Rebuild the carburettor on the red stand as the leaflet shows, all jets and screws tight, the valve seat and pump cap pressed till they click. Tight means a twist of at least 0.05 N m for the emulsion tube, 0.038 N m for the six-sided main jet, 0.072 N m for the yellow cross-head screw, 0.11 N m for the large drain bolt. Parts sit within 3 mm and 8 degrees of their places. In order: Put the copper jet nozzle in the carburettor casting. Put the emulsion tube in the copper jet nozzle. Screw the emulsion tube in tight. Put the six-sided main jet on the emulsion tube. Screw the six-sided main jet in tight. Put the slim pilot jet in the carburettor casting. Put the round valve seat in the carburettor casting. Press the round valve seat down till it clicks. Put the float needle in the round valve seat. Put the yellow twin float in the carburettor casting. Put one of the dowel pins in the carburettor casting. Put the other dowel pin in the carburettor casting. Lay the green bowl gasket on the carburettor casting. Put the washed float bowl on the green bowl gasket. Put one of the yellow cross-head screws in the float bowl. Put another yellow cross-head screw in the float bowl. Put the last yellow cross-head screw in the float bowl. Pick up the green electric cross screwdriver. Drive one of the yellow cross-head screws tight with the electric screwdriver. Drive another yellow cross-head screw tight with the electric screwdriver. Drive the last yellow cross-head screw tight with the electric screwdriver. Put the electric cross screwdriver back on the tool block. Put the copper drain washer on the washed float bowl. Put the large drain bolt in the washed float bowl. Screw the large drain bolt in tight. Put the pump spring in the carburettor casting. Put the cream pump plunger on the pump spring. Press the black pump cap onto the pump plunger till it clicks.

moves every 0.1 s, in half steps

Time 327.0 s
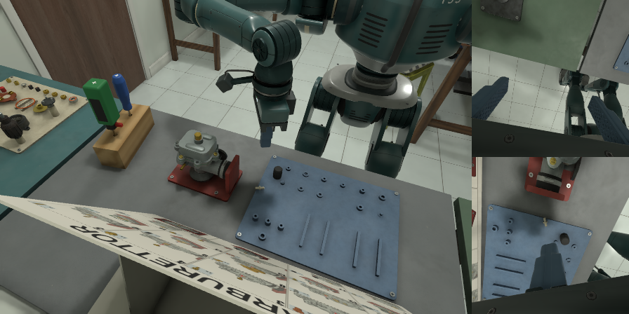C546 R515604360500600501493499600000e477552424 L660565329499600500407499537110e718542365

R497536495
R496560488500502500500
R496572488498504501500
R497570490498504501500
R499558494
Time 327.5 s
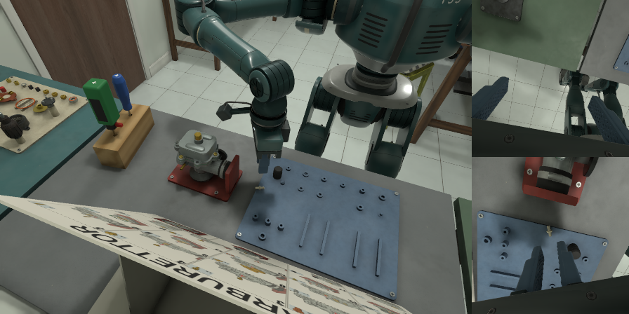C546 R514621358499600500496500600020e477559423 L660565329499600500407500537110e718542365

R498552496
R499546498
R499534498
R500524500
R500512500
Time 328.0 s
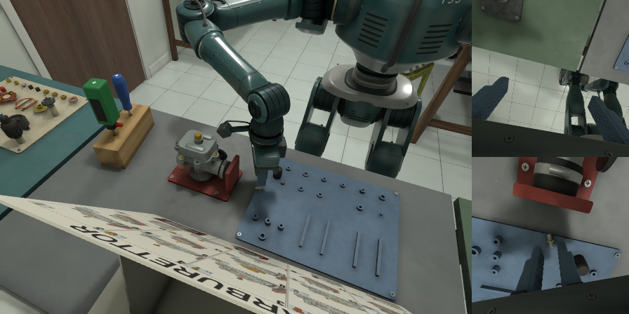C546 R514631358499600500496500600020e478563422 L660565329499600500407499537110e718542365

hold
R500500500
hold
R500502500500502500500
R500512500
R500524500502504499500
R501528502502506499500
